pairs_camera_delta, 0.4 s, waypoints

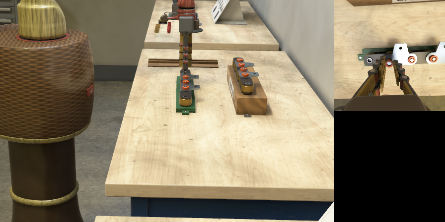R 69 -178 2059, -1 94 34, -3 34 -94, 20. Base. Camera 623, 1 -94 -34

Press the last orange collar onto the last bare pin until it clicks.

position x=+1 y=+0 z=-1 grip=-11 | base forward=+0 left=+0 turn_left=+0.0
